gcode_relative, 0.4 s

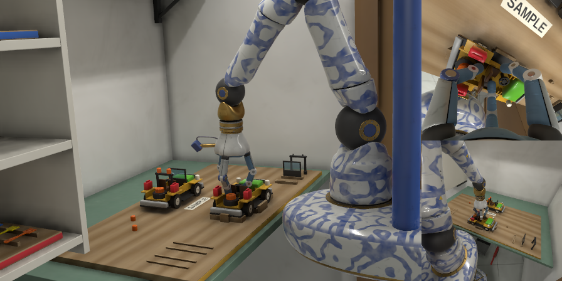R 387 5 77, 4 -3 -100, -2 -100 3, 35, tips 0 -25 147, 22 13 146, -22 13 147. Base. Camera -203 1212 471, 46 -86 -20, -89 -46 -6

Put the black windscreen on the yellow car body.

G91 G1 X-0.2 Y0.0 Z22.7 A0.0 B0.0 C0.0 S35.0
M100 (middle) 1.6 -0.3 -0.4
